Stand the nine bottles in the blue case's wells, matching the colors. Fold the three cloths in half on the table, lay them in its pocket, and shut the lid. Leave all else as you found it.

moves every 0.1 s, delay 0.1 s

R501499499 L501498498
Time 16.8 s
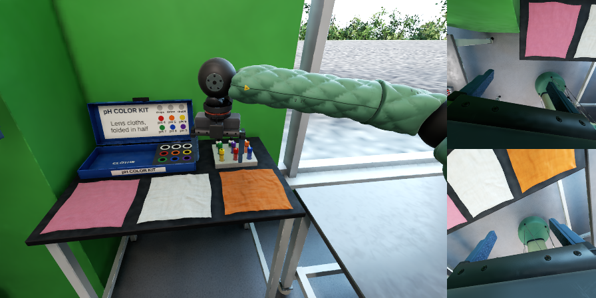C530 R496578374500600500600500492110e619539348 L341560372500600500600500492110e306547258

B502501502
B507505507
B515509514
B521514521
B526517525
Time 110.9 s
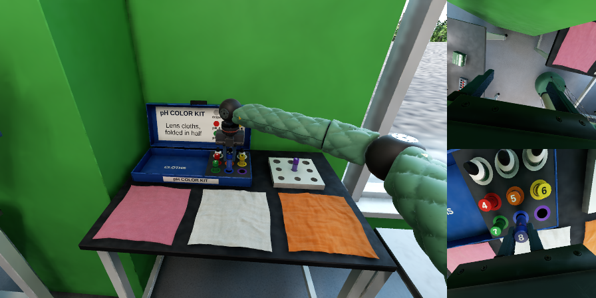C530 R506620438500600500600500492024e603565355 L341559372500600500600500492110e306547258

R500504499500500500497
R501504499501500500497
R501504499501500500497
R501503499500500500497
R501503499500500500497
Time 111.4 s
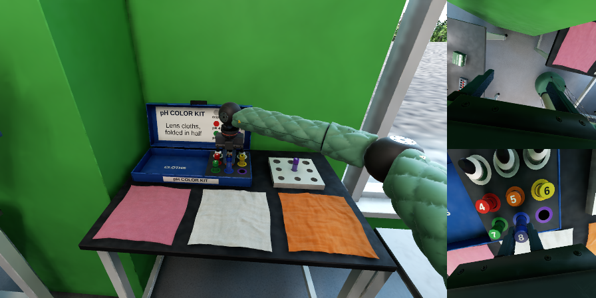C530 R506623438500600500600500492024e603567355 L341559372500600500600500492110e306547258

R501504499500500500497
R501504499500500500497
R501503499500500500497
R501503498500500500497
R501504498500500500497
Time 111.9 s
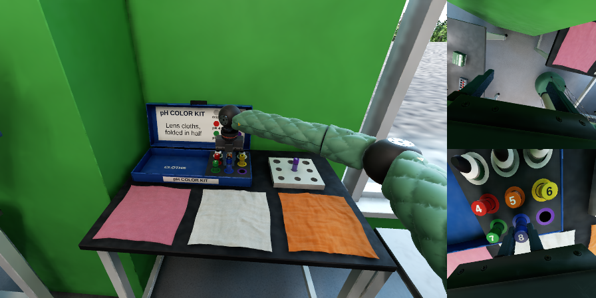C530 R506626438500600500600500492024e603568355 L341559372500600500600500492110e306547258

R501504499500500500497
R501504499500500501497
R500504499500500501497
R501504499500500500497
R501504499500500500497
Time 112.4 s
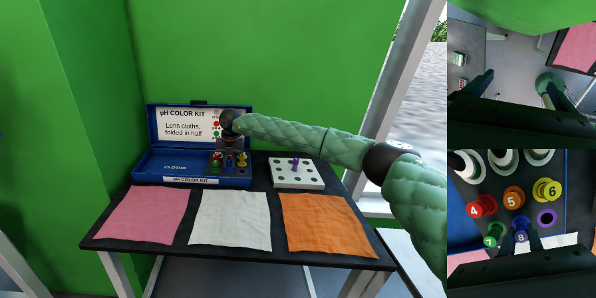C530 R506629438500600500600500492024e602570355 L341559372500600500600500492110e306547258

R501503499
R501501499501500500497
R501498499500500500500
hold
hold
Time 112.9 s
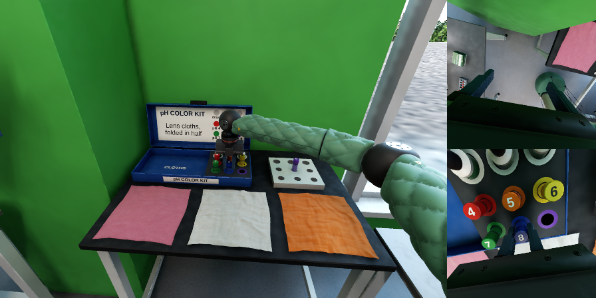C530 R506630438500600500600500492025e602570355 L341559372500600500600500492110e307547258

hold
hold
hold
R501498498501500500516
hold
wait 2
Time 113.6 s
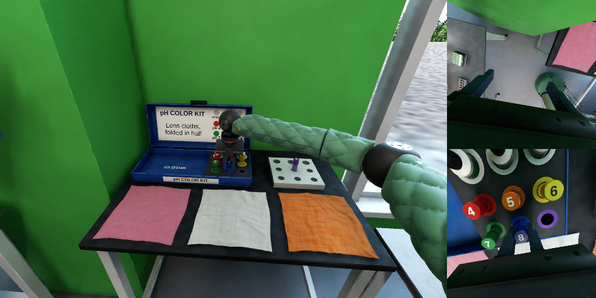C530 R506630438500600501600500492024e603570355 L341559372500600500600500492110e306547258

hold
hold
hold
hold
hold
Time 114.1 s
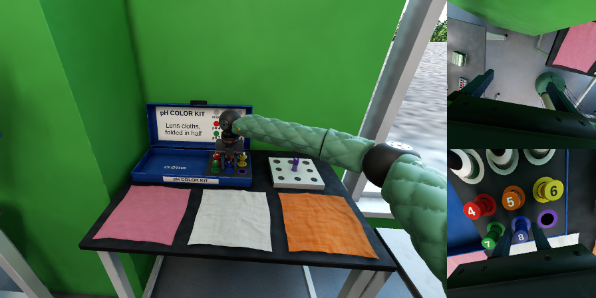C530 R506630438500600501600500492040e603570355 L341559372500600500600500492110e306547258

hold
hold
hold
R499499499
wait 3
R501487499
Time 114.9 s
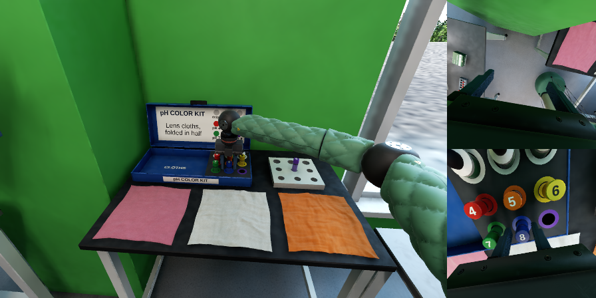C530 R506630438500600501600500492040e602570355 L341559372500600500600500492110e307547258

R502474499
R507461499500499500500
R515458500
R530470503
R543488504
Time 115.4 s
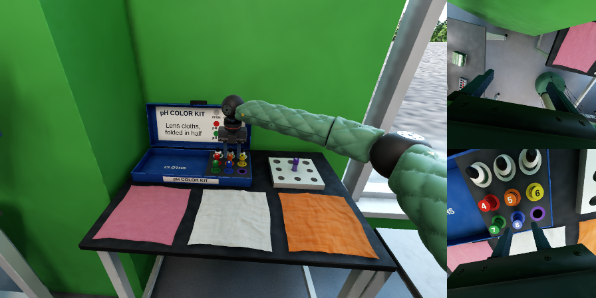C530 R512614439500600501600500493040e608562354 L341559372500600500600500492110e307547258

R552496506
R552498506
R550499506
R550498505
R549498505
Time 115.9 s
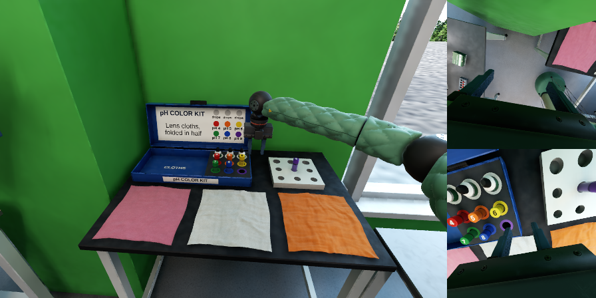C530 R539613442500600500600500493040e623562346 L341559372500600500600500492110e306547258

R552498505
R551499505
R551499506
R550498506
R549500505
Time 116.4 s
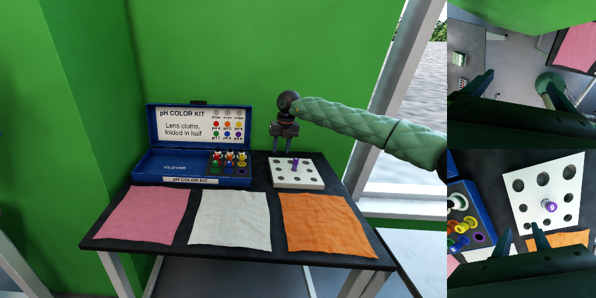C530 R566613446500600500600500493040e636562339 L341559372500600500600500492110e306547258

R543512504
R533526503
R519533502
R506532500
R500526499
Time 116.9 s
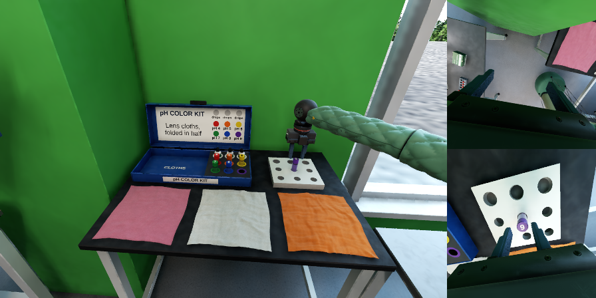C530 R580627448500600500600500493040e640568335 L341559372500600500600500492110e306547258

R500518499
R500509499
hold
hold
hold
R501499499500500500497
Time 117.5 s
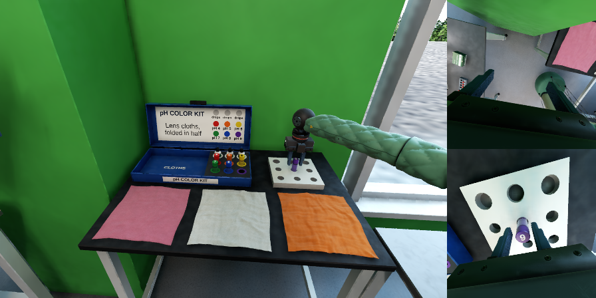C530 R580632448500600500600500493040e640570335 L341559372500600500600500492110e306547258

hold
hold
R501498498500500500497
hold
R501498499500500500497
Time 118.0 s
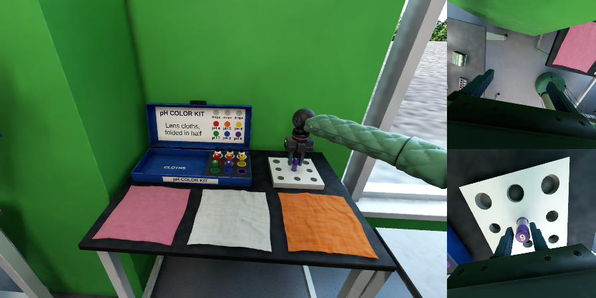C530 R580632448500600500600500493034e640570335 L341559372500600500600500492110e306547258

hold
R501499499500500500497
hold
R501499499501500500497
hold
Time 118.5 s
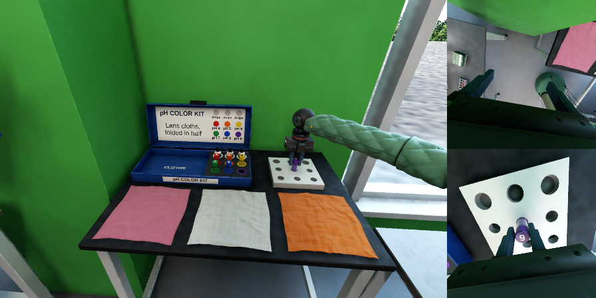C530 R580632448500600501600500493026e640570335 L341559372500600500600500492110e306547258

R500498499500500500497
hold
R500499499500500500497
R501499498500500500497
R501499498500500500497
R501499499500500501497
R501499499500500501497
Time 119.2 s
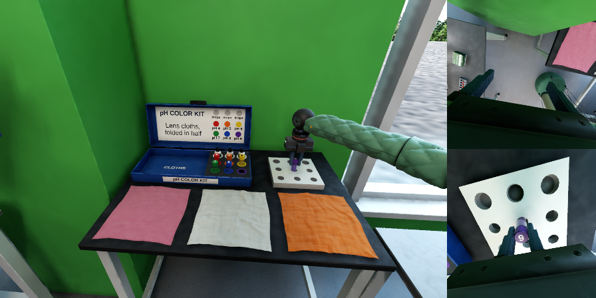C530 R580632448501600500600499493025e640570335 L341559372500600500600500492110e306547258

R501499499500500500497
R501493499500500500497
R500483499500500500497
R500470499500500500497
R500459498
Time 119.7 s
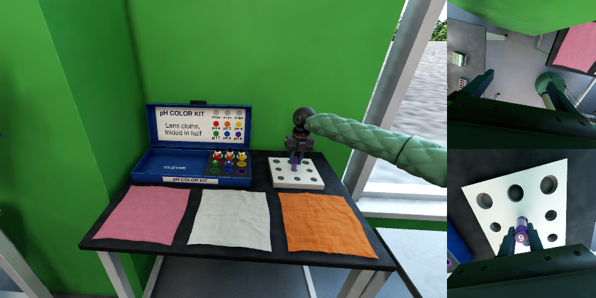C530 R580628448500600500600500493025e640567335 L341559372500600500600500492110e306547258

R493458497
R480465495
R467477493500500500497
R460489492500500500497
R457497492500500500497e477498515
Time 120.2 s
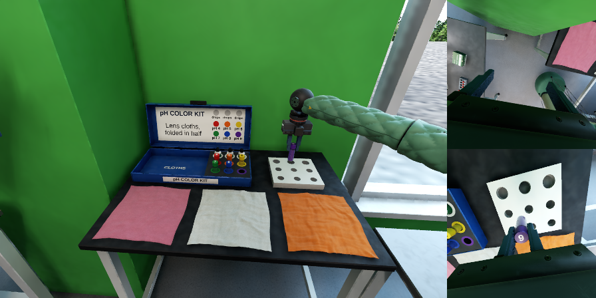C530 R570611446500600500600500493024e636561339 L341559372500600500600500492110e306547258

R455499491500500500497
R456498491500500500497
R456498490500500501497
R457498490500500501497
R457499491500500500497
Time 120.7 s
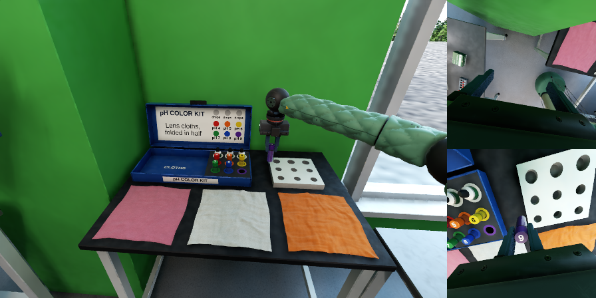C530 R545611442500600500600500493024e626560345 L341559372500600500600500492110e306547258

R457499491500500500497
R457499491500500500497
R461503492500500501497
R470511493501500501497
R484516496
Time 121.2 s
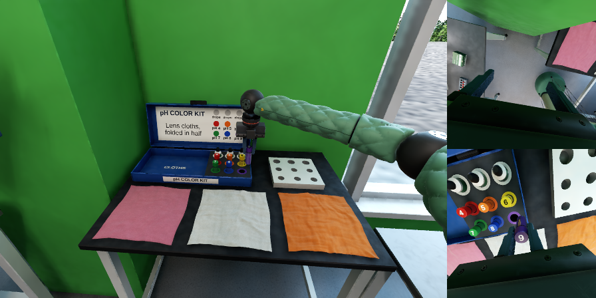C530 R523612438500600500600500493024e615562350 L341559372500600500600500492110e307547258

R493516498500500500500
R500511499
hold
R501500498
hold
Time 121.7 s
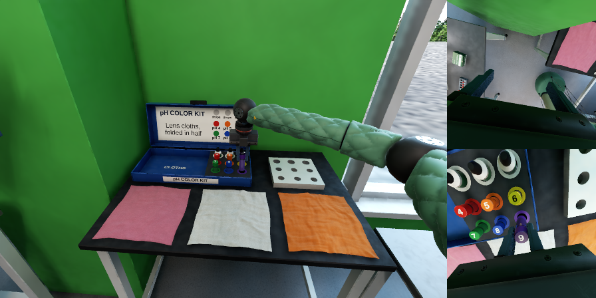C530 R520619437500600500600500492024e614565351 L341559372500600500600500492110e306547258

hold
R502500499
R502502500500500500497
R502503500
R502504500500500500497
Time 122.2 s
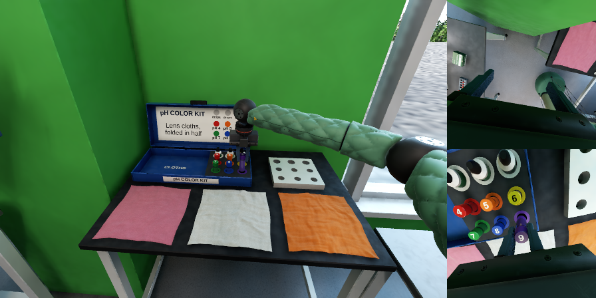C530 R520620437500600500600500492024e614565351 L341559372500600500600500492110e306547258

R502504500500500500497
R501504499501500500497
R501503499501500500497
R501503499
R501504499500500500497
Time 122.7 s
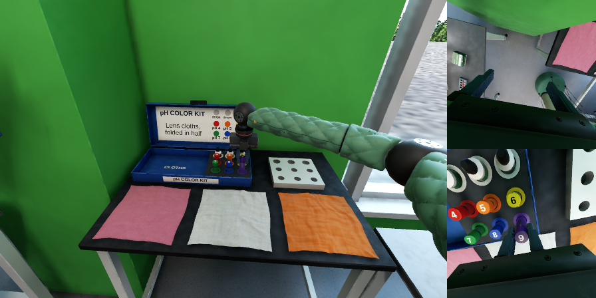C530 R520623438500600501600500492024e614567351 L341559372500600500600500492110e306547258

R501504499500500500497
R501504499500500500497
R501504498500500500497
R501504498500500500497
R501504499500500501497
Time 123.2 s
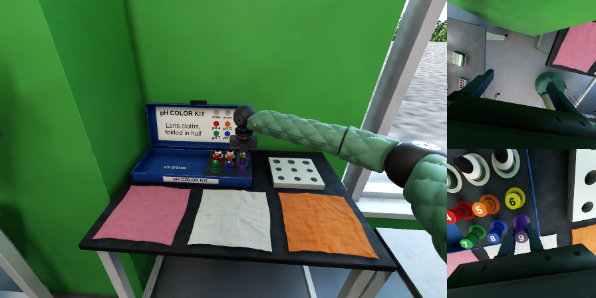C530 R520626438501600501600499492024e614568351 L341559372500600500600500492110e306547258

R501504499500500501497
R501504499
R500504499
R500504499
R501503499500500500497
